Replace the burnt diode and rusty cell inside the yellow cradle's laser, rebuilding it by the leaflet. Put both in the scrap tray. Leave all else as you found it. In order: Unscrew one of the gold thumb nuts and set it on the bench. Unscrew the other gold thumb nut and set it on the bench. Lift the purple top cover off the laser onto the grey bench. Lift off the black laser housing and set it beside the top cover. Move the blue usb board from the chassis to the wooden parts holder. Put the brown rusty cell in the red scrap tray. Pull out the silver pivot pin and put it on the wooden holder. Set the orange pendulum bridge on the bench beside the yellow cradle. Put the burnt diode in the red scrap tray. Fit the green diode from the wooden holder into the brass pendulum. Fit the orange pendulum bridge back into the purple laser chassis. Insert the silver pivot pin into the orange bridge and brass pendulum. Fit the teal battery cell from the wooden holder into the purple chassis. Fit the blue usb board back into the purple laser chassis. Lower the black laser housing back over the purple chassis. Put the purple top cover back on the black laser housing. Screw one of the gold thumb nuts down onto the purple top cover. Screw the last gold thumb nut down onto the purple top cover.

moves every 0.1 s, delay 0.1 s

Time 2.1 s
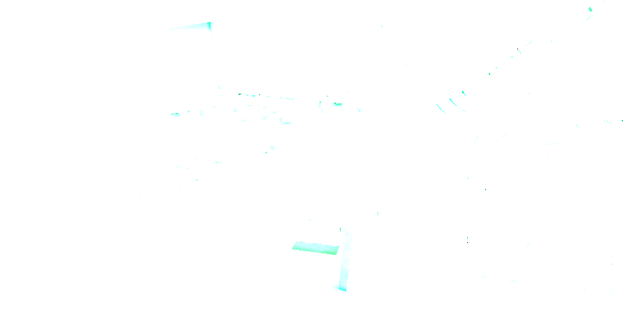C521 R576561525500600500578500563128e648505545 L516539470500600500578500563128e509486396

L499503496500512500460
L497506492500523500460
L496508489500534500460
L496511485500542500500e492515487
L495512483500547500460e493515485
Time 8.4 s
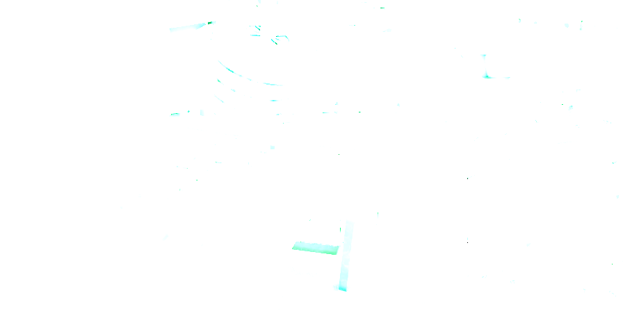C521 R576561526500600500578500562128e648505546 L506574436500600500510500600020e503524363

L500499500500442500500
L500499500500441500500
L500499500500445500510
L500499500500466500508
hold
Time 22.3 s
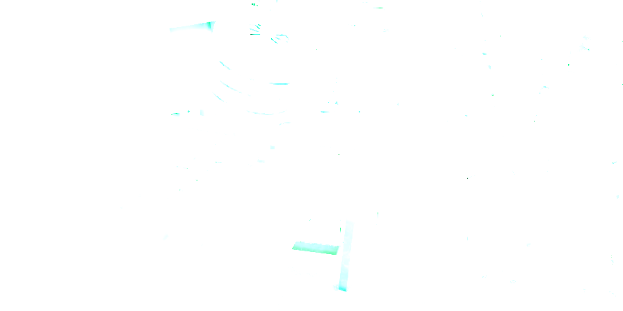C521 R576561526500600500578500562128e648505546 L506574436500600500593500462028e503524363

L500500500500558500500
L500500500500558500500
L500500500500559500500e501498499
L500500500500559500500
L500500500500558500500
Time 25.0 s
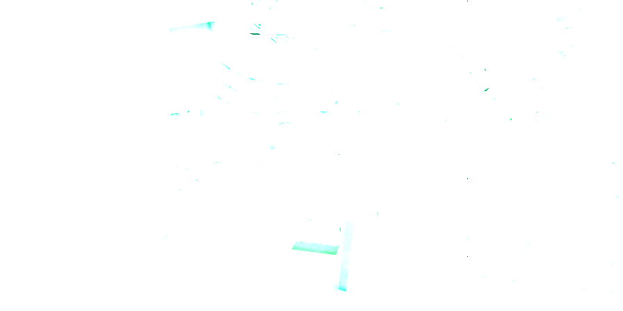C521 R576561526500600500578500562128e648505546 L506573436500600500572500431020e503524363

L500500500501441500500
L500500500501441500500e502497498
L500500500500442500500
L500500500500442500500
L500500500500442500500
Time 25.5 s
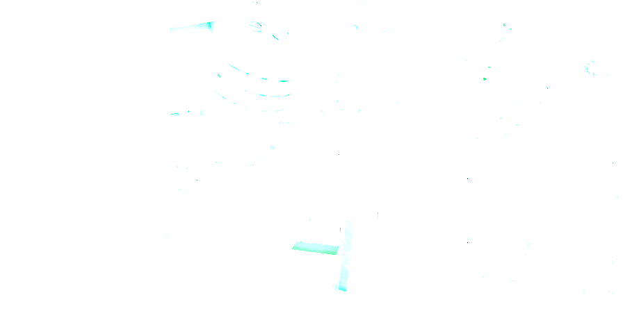C521 R576561526500600500578500562128e648505546 L506573436500600500594500534020e503523363

L500500500500442500500
L500500500500441500500
L500500500500441500500
L500500500500442500500
L500500500500442500500e501497499
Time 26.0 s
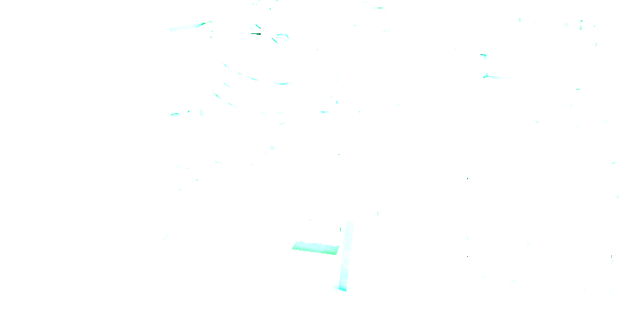C521 R576561526500600500578500562128e648505546 L506573436500600500510500600020e503524363

L500500500500441500500
L500500500500441501500
L500500500500446500510
L500500500500467500508
L500500500500488500500
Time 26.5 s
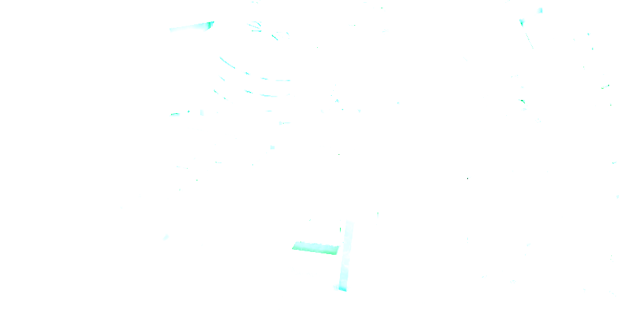C521 R576561526500600500578500562128e648505546 L506573436500600500419500559024e503523363

hold
L500500500500504500500
L500500500500525500500
L500500500500548500500
L500500500500557500500e501498499
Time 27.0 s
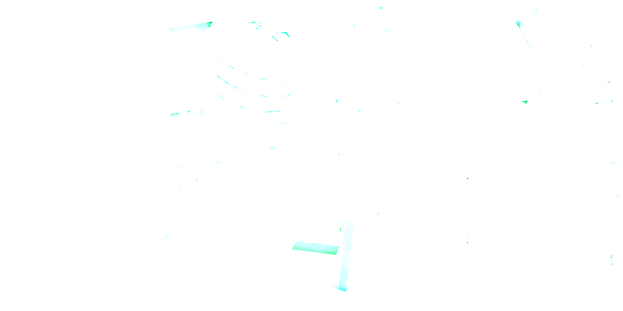C521 R576561526500600500578500562128e648505546 L506573436500600500434500575028e503523363

L500500500500558500500
L500500500500558500500
L500501499499558500500
L500500500500558500500
L500500501500559500500
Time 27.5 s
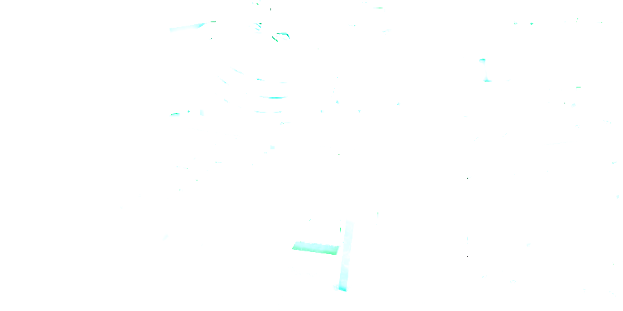C521 R576561526500600500578500562128e648505546 L506573436500600500538500593028e503524363

L500500500500559500500
L500500500500558500500e501497500
L500500500499558500500
L500499500500558500500
L500500500500558500500
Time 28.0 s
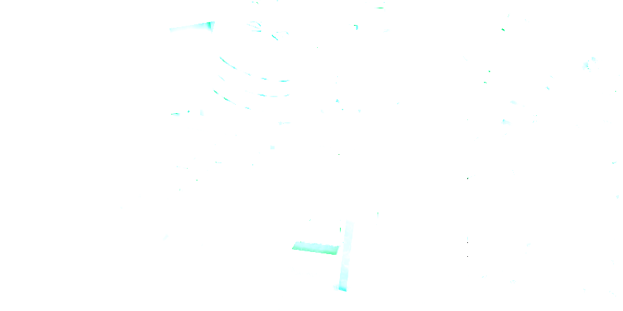C521 R576561526500600500578500562128e648505546 L506573436500600500600500506028e503523363

L499500500500558500500
L500500500500559501500
L500500500500559501500
L500500499500558500500e501499500
L500500500499558500500
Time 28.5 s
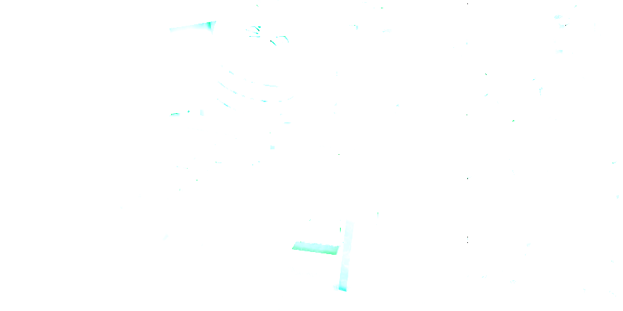C521 R576561526500600500578500562128e648505546 L506573436499600500549500413028e503524363

L500500500500558500500
L500501500500558500500
L500500500500558500500
L500500500500559500500e501498499
L500500500500559500500
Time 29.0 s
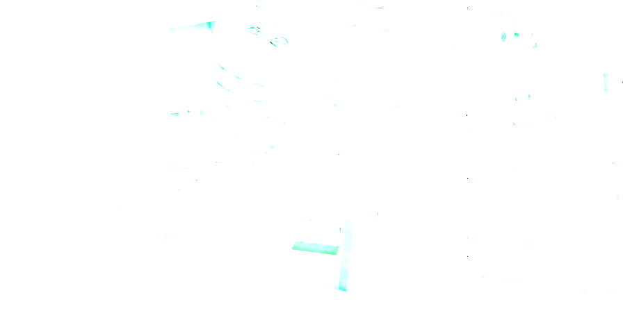C521 R576561526500600500578500562128e648505545 L506573436500600500443500418028e503525363

L500500500500554500484
L500500500499533500500
L500500500500512500500
L500500500
hold
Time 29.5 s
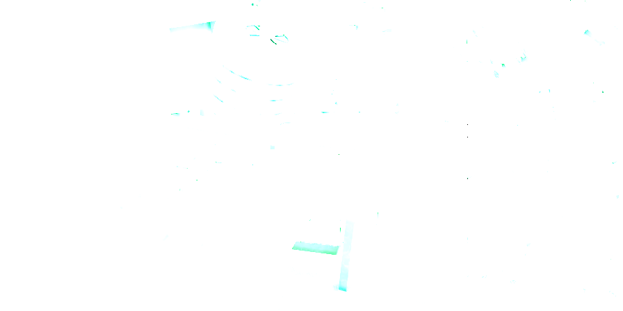C521 R576561526500600500578500562128e648505546 L506573436500600500405500468021e503524363

hold
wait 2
L500500500500475500500
L500500500500450500500
L500500500500442500500
L500500500500442500500
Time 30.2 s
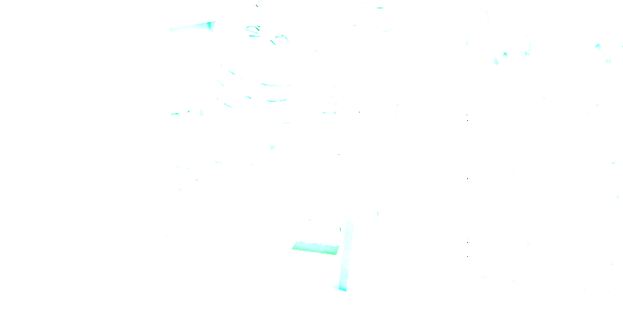C521 R576561526500600500578500562128e648505546 L506573436500600500423500436020e503524363

L500500500500442500500e501497499
L500500500500442500500
L500500500500442501500
L500500500500441501500
L500500500501441500500
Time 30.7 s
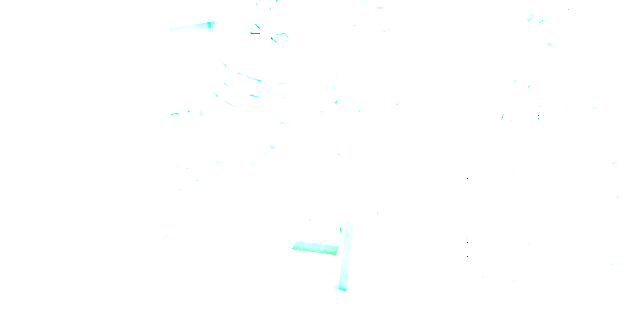C521 R576561526500600500578500562128e648505546 L506573436500600500524500403020e503524363

L500500500501442500500
L500500500500442500500e501497499
L500500500500441500500
L500500500500441501500
L500500500500442500500
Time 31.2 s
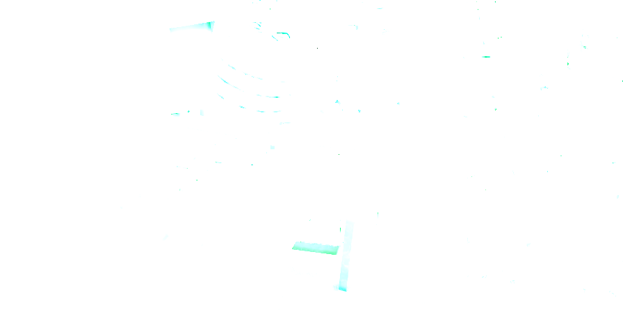C521 R576561526500600500578500562128e648505546 L506573436500600500598500480020e503524363

L500500500500442500500
L500500500500442501500
L500500500500442501500
L500500500500441500500e501497499
L500500500500441500500
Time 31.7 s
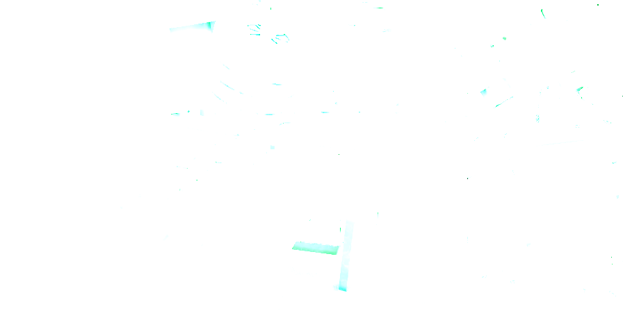C521 R576561526500600500578500562128e648505545 L506573436500600500562500579020e503524363

L500500500500442500500
L500500500500442500500
L499500500500441500500
L500500500500441500500
L500499500501446501500e502496498
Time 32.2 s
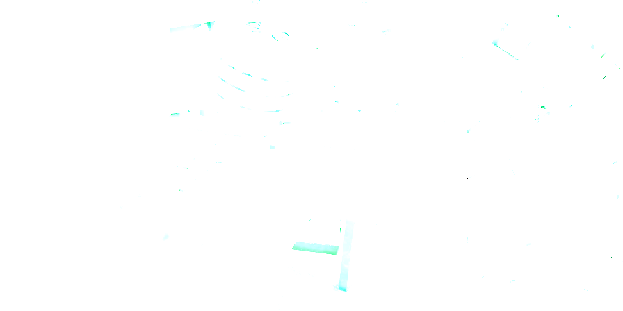C521 R576561526500600500578500562128e648505545 L506573436500600499455500589020e503523363

L500498500501467501500
L500496500500489500500
L500496500
L500496500500500500500
L500497500
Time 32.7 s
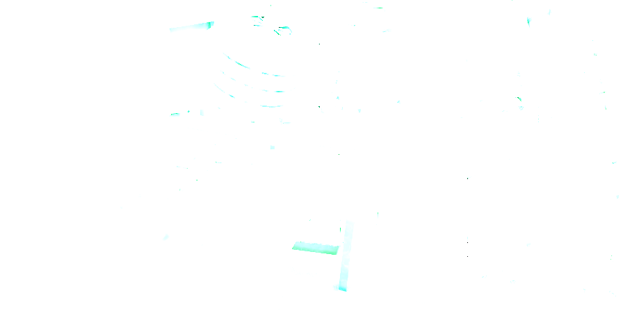C521 R576561526500600500578500562128e648505545 L506572436500600500417500555020e504522363

hold
hold
L500496500
L500492500500502500500
L498490500500508500500
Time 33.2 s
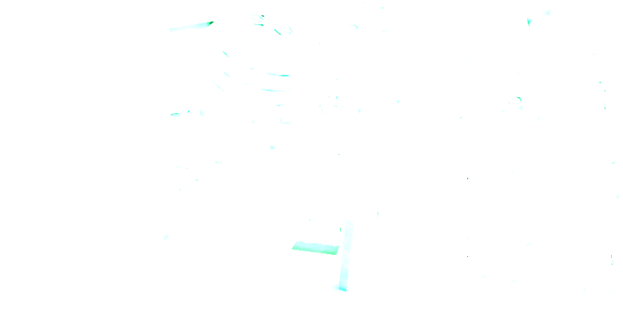C521 R576561526500600500578500562128e648505545 L506571436499600500417500555020e504522363

L495490500500515500500
L492492500500526500500
L490497500499536500500
L488501500499542500500
L487503501500546500500
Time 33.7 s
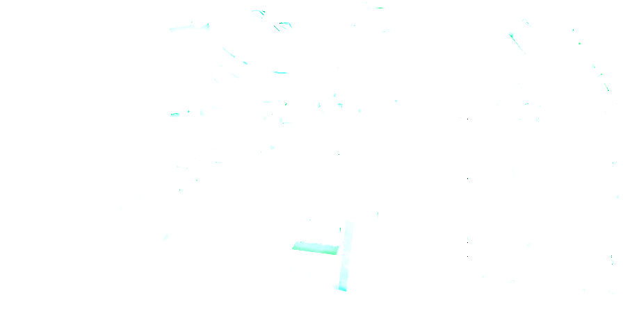C521 R576561526500600500578500562128e648505545 L503566436500600500444500583020e503521364

L486504501500547500500
L486504500500547500500
L487504500500547501500
L487505500500547501500
L487510501500547500500e500499501
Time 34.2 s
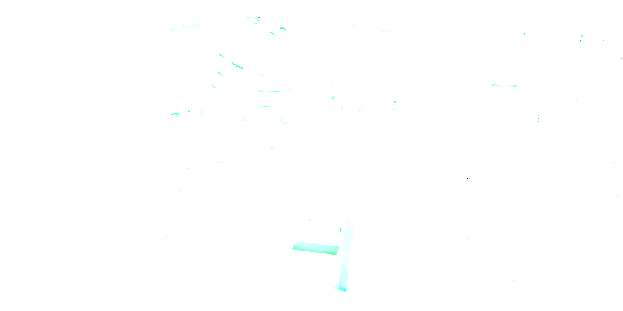C521 R576561526500600500578500562128e648505545 L495568436500600500530500595020e503522364

L486516501500547500500
L486524500500547501500
L487532500500547501500
L488536500500546500500
L488537500500543500500
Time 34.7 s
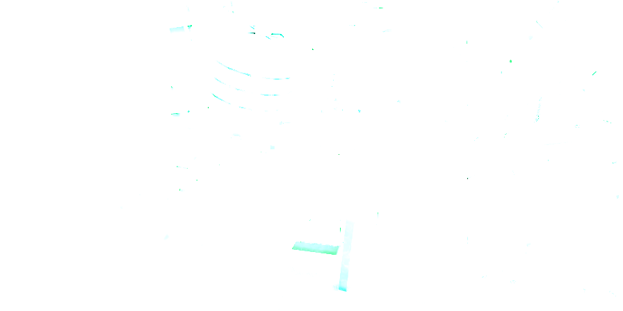C521 R576561526500600500578500562128e648505546 L488580436500600500593500536020e503525364

L490533501500535500500
L493527500500526501500
L496519500500516501500
L498513500500507500500
L499509500
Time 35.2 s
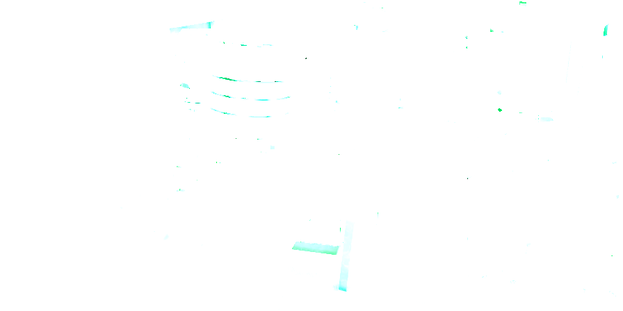C521 R576561526500600500578500562128e648505546 L483596436500600499598500478020e502528364

L500507500
L500504500501500500500
L500502500
hold
hold
